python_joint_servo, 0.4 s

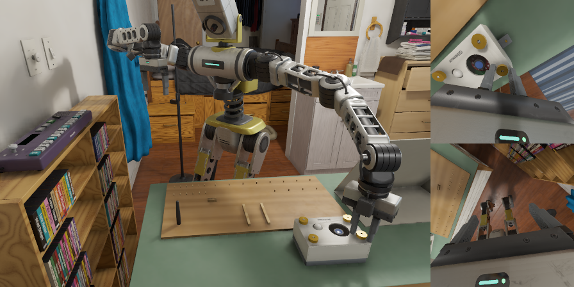R joints 110 41 -85 123 -67 96 -96, 320 -118 327, 0 0 -100, 0 -100 0, 110. L joints 72 74 -95 39 -75 72 137, 356 684 85, 0 0 -100, 10 100 0, 29. Torso joints 417. Base. Camera 1013 748 569, -71 -58 -40, -63 78 0
right.servo_j([1.925, 0.707, -1.486, 2.144, -1.171, 1.683, -1.670])
right.gripper.move(0.110)
left.servo_j([1.257, 1.284, -1.666, 0.672, -1.308, 1.255, 2.396])
left.gripper.move(0.029)
torso.move(0.417)
base.move(0.000, 0.000, 0.000)

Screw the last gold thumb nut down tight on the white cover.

left.servo_j([1.257, 1.283, -1.666, 0.672, -1.309, 1.255, 2.475])
left.gripper.move(0.021)
